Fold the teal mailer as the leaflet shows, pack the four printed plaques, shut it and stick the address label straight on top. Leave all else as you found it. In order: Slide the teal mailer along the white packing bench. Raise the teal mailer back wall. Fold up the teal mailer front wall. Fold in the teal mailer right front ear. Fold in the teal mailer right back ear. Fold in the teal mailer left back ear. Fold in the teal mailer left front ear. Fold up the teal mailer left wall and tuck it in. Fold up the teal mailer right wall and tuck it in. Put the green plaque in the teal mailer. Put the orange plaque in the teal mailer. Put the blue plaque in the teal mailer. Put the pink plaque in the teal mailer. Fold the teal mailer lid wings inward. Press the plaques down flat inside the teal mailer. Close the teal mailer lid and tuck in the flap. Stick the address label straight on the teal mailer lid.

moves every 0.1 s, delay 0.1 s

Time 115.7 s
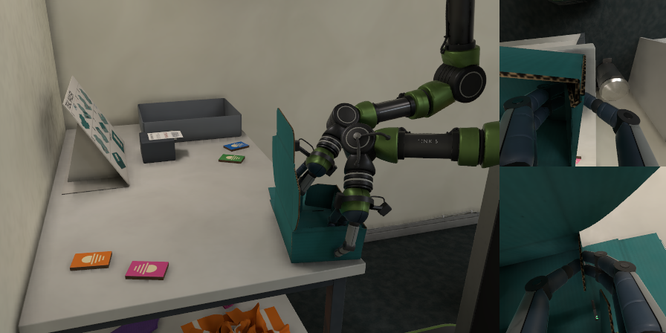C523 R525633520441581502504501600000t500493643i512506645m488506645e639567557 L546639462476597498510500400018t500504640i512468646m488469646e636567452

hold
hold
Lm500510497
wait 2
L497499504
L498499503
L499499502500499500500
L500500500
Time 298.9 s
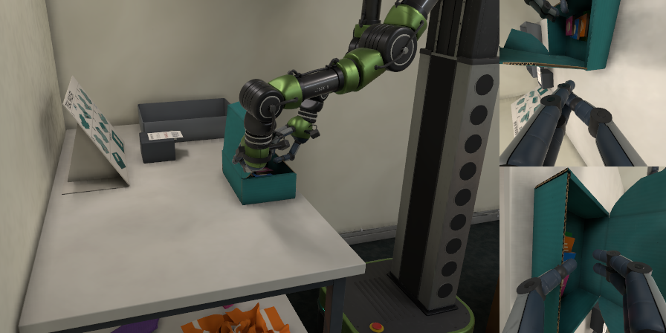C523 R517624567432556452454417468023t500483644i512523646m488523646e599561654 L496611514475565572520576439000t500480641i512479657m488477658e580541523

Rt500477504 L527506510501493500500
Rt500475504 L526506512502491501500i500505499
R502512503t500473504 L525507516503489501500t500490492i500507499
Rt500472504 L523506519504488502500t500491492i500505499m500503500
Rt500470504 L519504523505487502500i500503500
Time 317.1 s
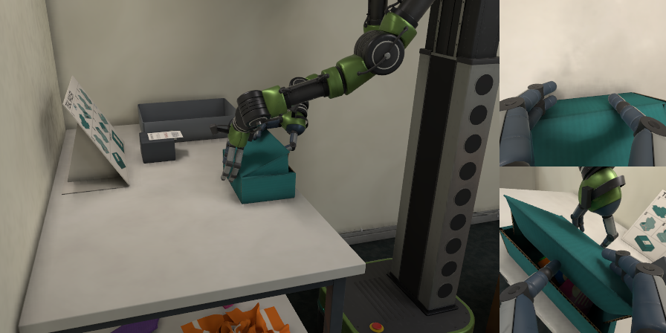C523 R512618578431539440428456554066t500459645i512535646m488548647e610560661 L482630558469595510489486598076t500547646i512454647m488454647e580545544

Rt500499500i500504500m500494500
R502501500497500497500t500499500m500495500
R504503501495499494500i500503500
R505505503494495490500 Lm500500501
R506506505493491488500t500500501m500495499
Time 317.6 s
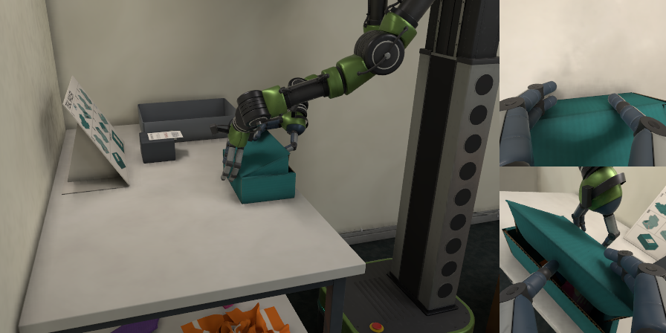C523 R513620579434541437425462553072t500455645i512540646m488549647e610560660 L482630558469595510489486598076t500547646i512454647m488454646e580545544

R506507506492488488500t500501500i500501500
R506508506492487489500m500495500
R505509506493489493500i500501500
R504509504495491497500t500499500i500504500
R504510503496494501500t500497500i500505500m500497500 L502499500
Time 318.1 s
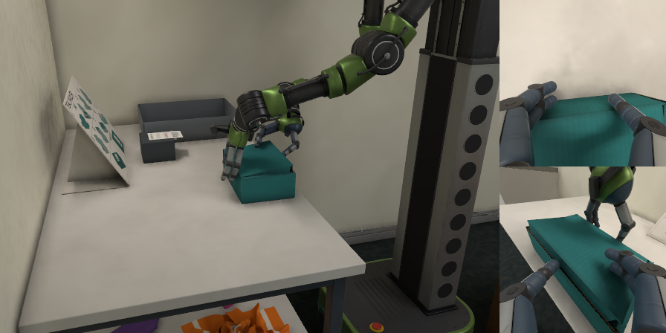C523 R516623581451541423413477543072t500456645i512541646m488548646e603561656 L482630558469595510489486598076t500547646i512454647m488454647e580545544

R503509502497497503500
Rm500496500
hold
Rm500495500
R501501500500500499500 Lm500500499
Rm500494501
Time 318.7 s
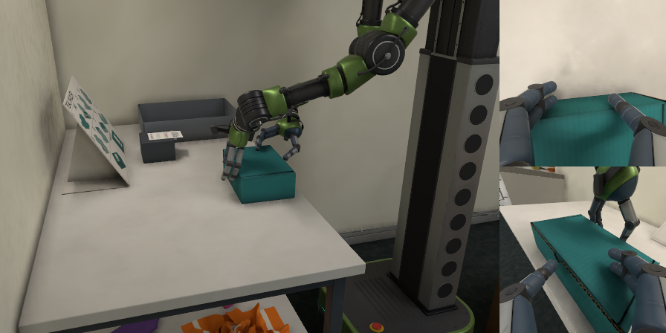C523 R516625581452537420412474541076t500453645i512545646m488548646e601561656 L482630558469595510489486598075t500547646i512454647m488455647e580545544

R501499500500500500500m500494501
Rm500493501 Lm500499500
hold
Rm500494500
R501500500m500494500
L501499500
R502501501500499499500 L501498500
R503502502500498499500 L500497500501500500500
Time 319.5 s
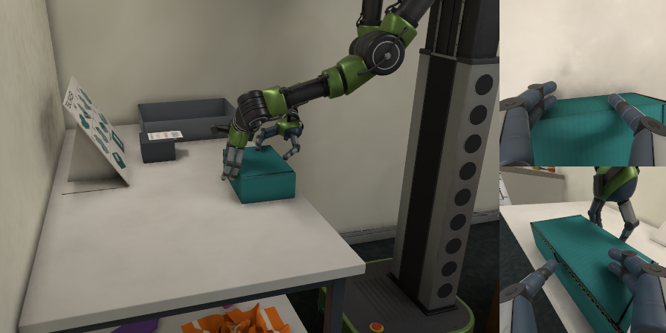C523 R516625581452537420412474540075t500453645i512545646m488546647e601561656 L482630558469595510489486598076t500547646i512454647m488454646e580546544

R503504502500498500500
R503506502499498501500
Rm500494499
Rm500493499
hold
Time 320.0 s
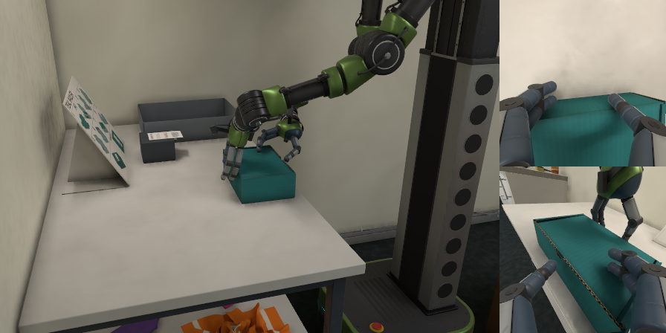C523 R517626582454536419412473538074t500453645i512545646m488544646e600561655 L482629558469595511489485598076t500547646i512454647m488454646e580545543

Rm500496500
Rm500497500
hold
Rm500498500
hold
hold
Rm500498500 L501499501
Rm500499500
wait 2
R502493502t500508500i500492500m500491500 L499491498t500493500i500507500m500508500
R502484505t500512500i500488500m500488500 L497482495501499499500t500488500i500512500m500512500
R498473513501501501500t500512500i500488500m500488500 L501469491503499499500t500488500i500512500m500512500
